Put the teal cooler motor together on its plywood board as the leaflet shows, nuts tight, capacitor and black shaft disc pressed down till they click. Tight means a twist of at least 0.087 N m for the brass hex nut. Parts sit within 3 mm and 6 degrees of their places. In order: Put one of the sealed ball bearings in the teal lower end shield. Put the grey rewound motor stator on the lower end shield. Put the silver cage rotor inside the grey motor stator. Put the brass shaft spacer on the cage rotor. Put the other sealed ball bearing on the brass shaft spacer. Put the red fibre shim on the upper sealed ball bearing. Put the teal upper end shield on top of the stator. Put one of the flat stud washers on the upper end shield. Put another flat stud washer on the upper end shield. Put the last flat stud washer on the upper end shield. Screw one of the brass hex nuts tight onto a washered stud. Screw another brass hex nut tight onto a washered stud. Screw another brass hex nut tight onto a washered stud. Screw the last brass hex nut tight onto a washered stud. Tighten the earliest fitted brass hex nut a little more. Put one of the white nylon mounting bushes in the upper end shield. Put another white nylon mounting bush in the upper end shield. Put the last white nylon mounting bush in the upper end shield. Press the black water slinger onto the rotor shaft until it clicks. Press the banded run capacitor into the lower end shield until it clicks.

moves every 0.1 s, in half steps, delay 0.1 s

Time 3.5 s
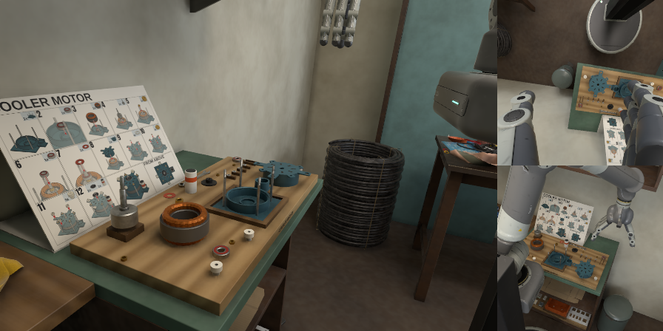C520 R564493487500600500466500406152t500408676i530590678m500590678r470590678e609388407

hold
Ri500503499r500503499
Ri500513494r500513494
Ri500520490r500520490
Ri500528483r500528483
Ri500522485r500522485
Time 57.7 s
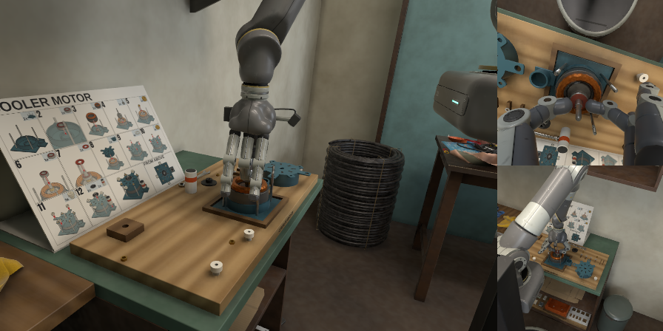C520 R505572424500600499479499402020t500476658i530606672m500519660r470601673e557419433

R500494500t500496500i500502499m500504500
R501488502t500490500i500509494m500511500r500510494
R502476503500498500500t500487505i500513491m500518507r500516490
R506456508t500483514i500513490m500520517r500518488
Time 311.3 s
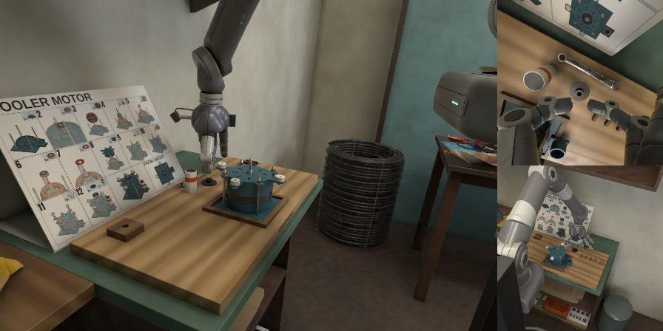C520 R480581457500600500504500600022t500476658i530625657m500522660r470617663e524440405

R499518498
R499528498
R500532500
R501526502
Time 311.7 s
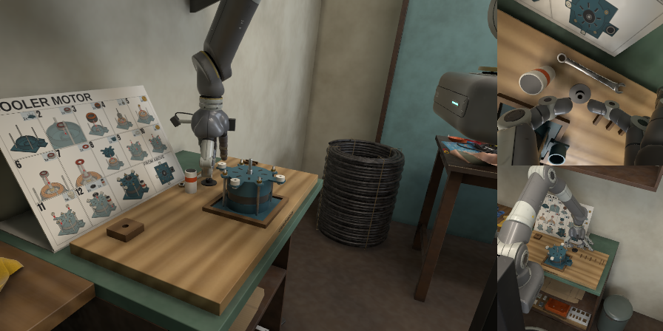C520 R480585456500600500504500600022t500476658i530625657m500522660r470619662e523443405

R500516500
R500508500
hold
hold
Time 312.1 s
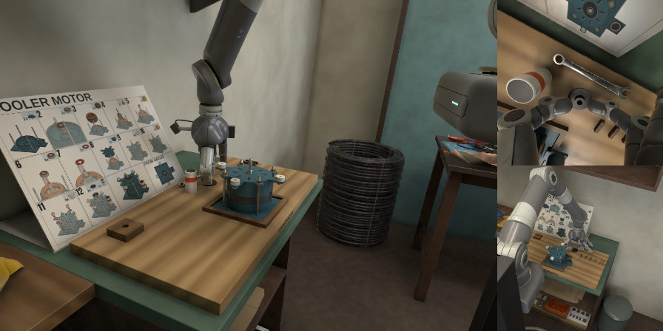C520 R479589457500600500504500600022t500476658i530625657m500522660r470619662e522446406

hold
Rt500505500m500495500
hold
Rt500505500m500495500
Rt500504500m500495500
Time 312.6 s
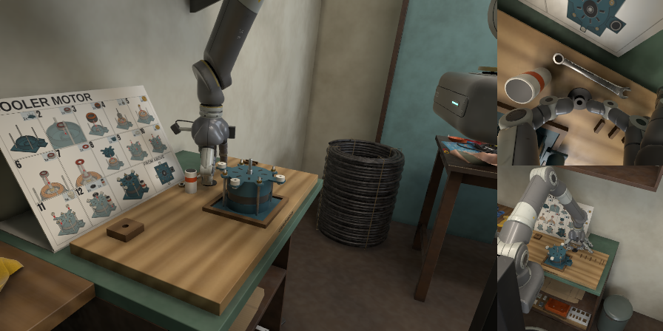C520 R480589457499600500504500600016t500479658i530625657m500518660r470619662e522446406

Rt500503500m500495500
Rt500503500m500495500
Rt500499499m500499499
Rt500501498i500496503m500496497r500504497
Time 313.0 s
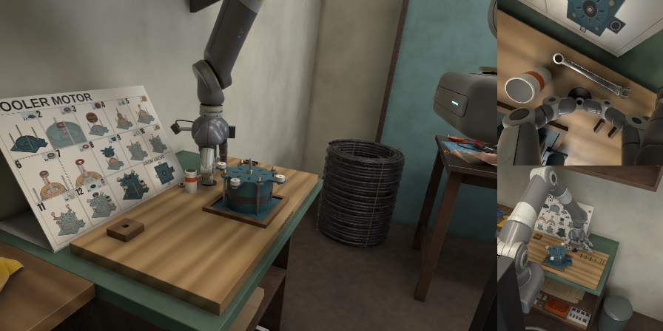C520 R480589457499600500504500600009t500482659i530625657m500514661r470619662e522446406

Rt500502498i500493506m500495497r500499500
Rt500503498i500493506r500496503
R499494498499498498500i500492506r500493505
R500486500i500492506r500492506
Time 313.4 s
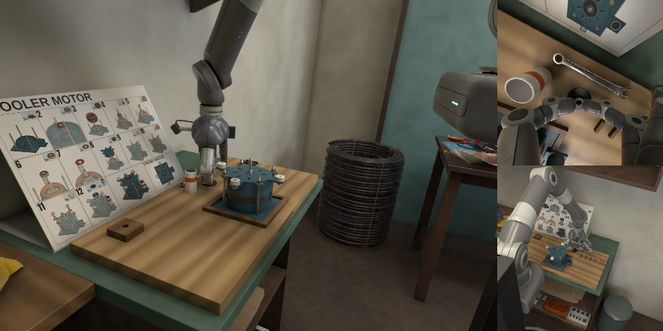C520 R480589457500600500504500600009t500481658i530618662m500514660r470617663e522446406

R502472499500488500500i500492506r500492505
R502452496500472500500i500492505r500492505
R509432489500452500500i500492505r500493504
R519418479500430500500i500494504r500493504
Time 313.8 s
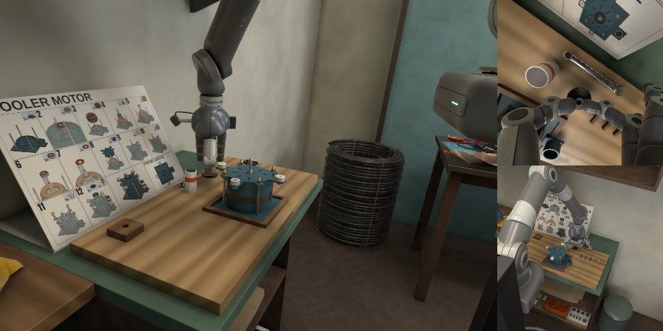C520 R480581456500600500488500599009t500481658i530608669m500514660r470607670e524441405

R528416467500414500500i500494503r500494503
R536424457500408500500
R542436448499406498500
R547446442500406497500
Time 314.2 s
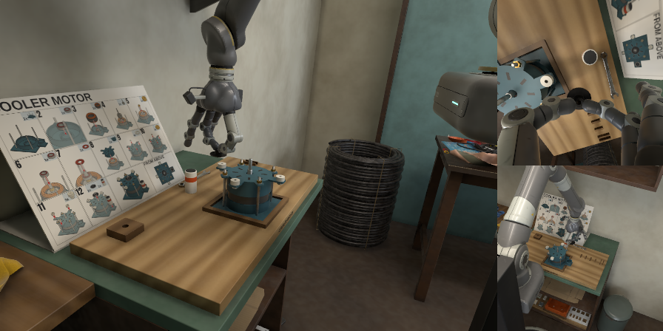C520 R487564448499600500430499571009t500481658i530601673m500514660r470601673e536423405

R552456436500406497500
R558464429499408498500
R558474429499418498500
R553484437500436497500
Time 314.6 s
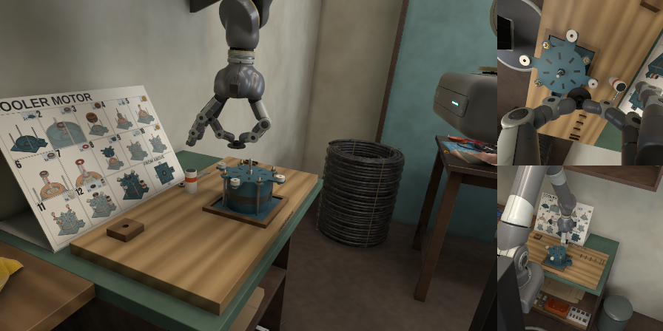C520 R499554433499600500400499508009t500481658i530601673m500514660r470600673e549408403

R538496453499458496500
R519508474498480497500
R507512493499494498500
R503508498
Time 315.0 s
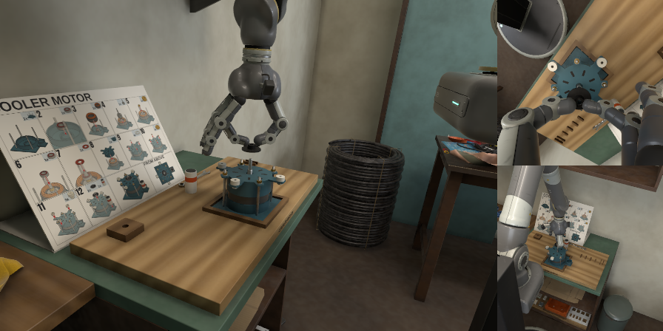C520 R505554425500600500402500481009t500481658i530601673m500514660r470600673e556403401

hold
hold
hold
R498514501t500507496i500503499m500489494r500503499
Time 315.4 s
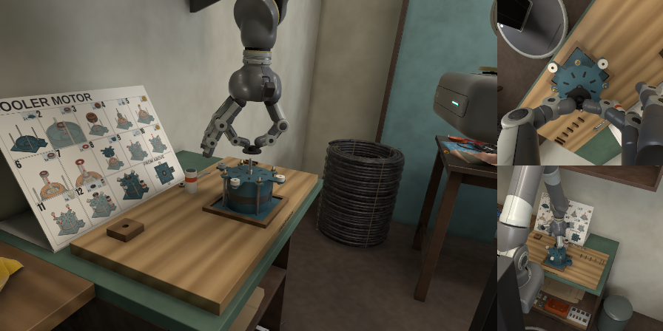C520 R506555425500600500402500481009t500481658i530601673m500514660r470600673e555403401

R497528502t500513493m500481488
R498538501t500515492i500501500m500478486r500501500
R498540501t500516491i500497501m500477486r500497501
R500534500m500476485
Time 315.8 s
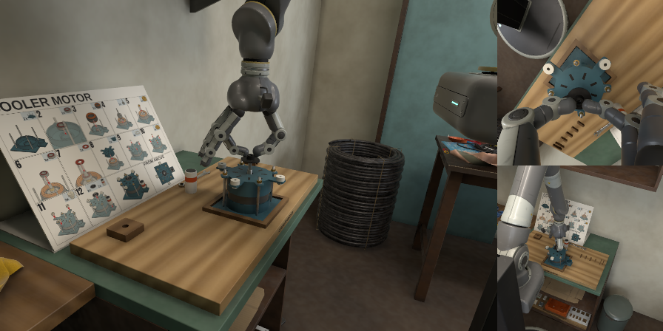C520 R505561425501600500402501481009t500482658i530603672m500514660r470603673e551406403

R500524500t500517490i500497501r500497501
R500516500t500517489i500497501m500475483r500498501
R500514500i500497502m500474482r500497501
R500520500
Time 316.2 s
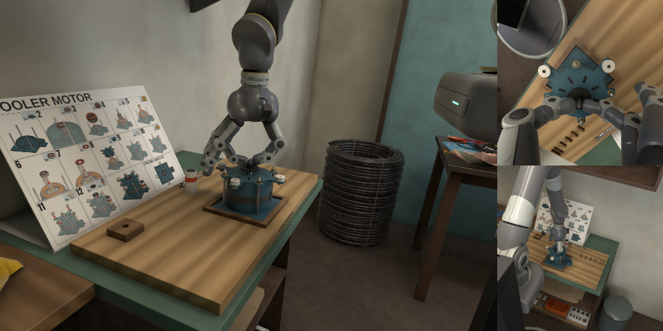C520 R505565425500600500402500481009t500482658i530599674m500514660r470599674e548409404

R500524500t500518489i500497502m500472482r500497502
hold
hold
R500514500
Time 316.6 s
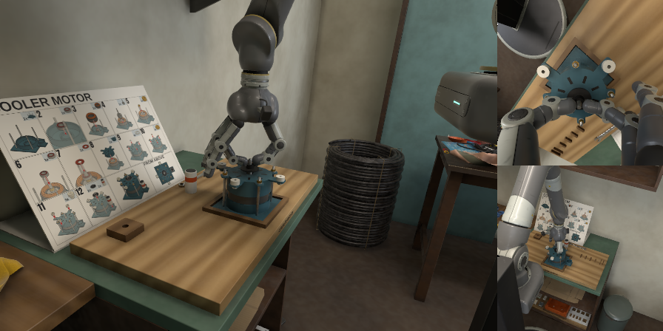C520 R505566425500600500402500481009t500481657i530596676m500514659r470596676e548410405

R502508499
R502504499
R500502500
R500502500
hold
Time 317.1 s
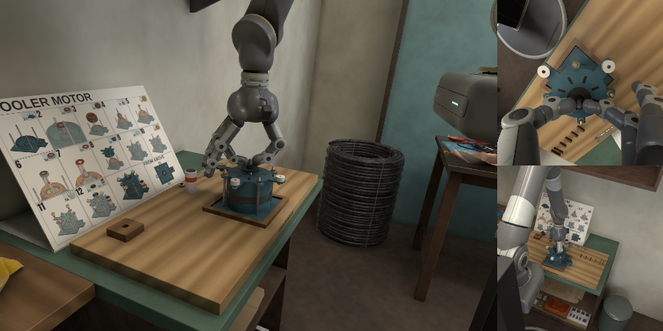C520 R505565425500600500402500481009t500482658i530596676m500514660r470596676e548410404

hold
R500500500t500510495m500485492
Rt500500499m500499500
R500500500t500498500m500501500
R500496500t500497500m500503500
R500486500500498500500t500496500m500505500
R495476503500496500500t500491500i500511494m500510500r500511494
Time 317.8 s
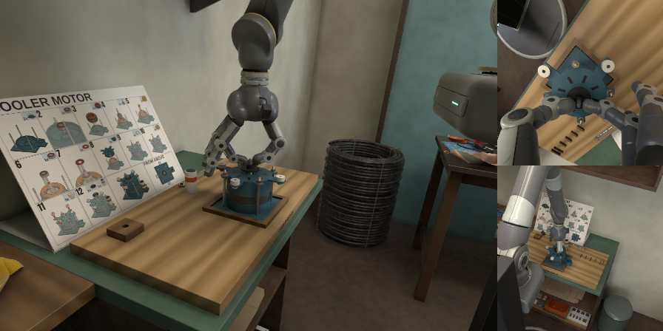C520 R505564425500600500402500481012t500480658i530596676m500515660r470596676e548409404

R474470511498492501500t500489500i500517490m500513500r500517490
R449472522500486500500t500492500i500517490r500520487
R422490536500478500500i500516489r500516489
R404508544500470500500i500513490r500512491
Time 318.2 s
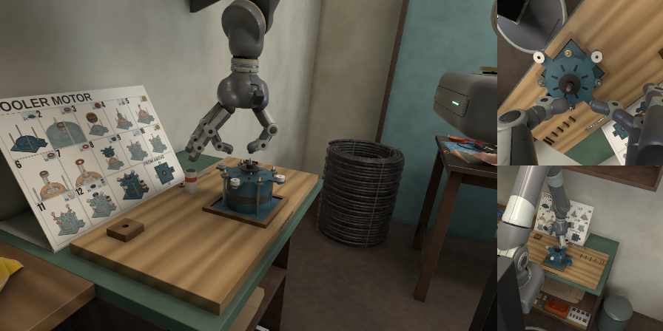C520 R497559428500600500404500472034t500470658i530612667m500527661r470613666e550408405

R399524548500468500500t500499500i500510492r500508494
R404534544500470500500r500505496
R421540534498474501500
R440540526500482503500i500501499r500501499
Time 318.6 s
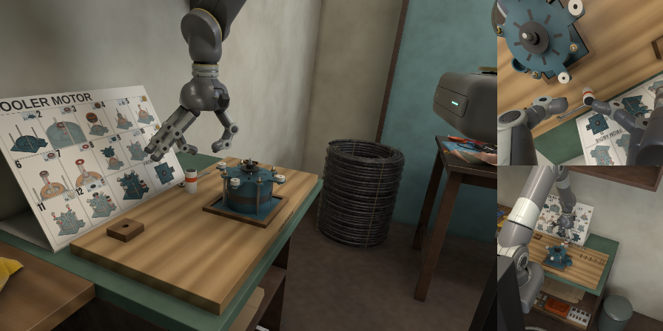C520 R476564438501600499413500451036t500469658i530624658m500529661r470624658e540421412

R464534516501490502500
R485524506501494502500
R494512502
hold
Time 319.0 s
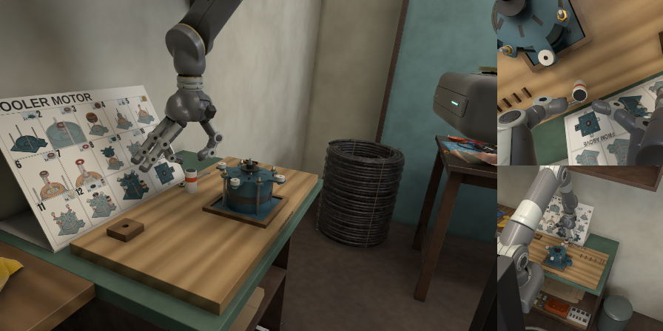C520 R469571441501600499417500444037t500469658i530624657m500529661r470624657e534432416

hold
R502500499
R502502499
R500512500
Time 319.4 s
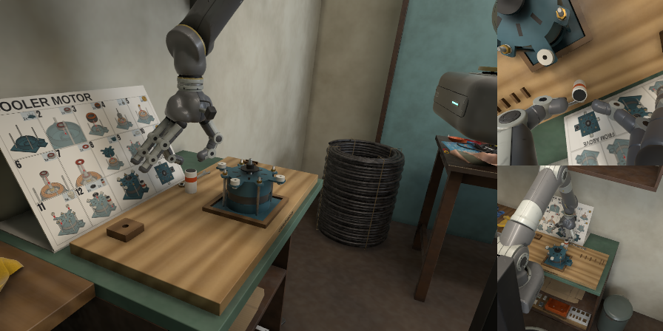C520 R469571441500600499417500444037t500469658i530624657m500529661r470624657e534432416

R500524500501500502500
R500534500
R502536499
R502526499
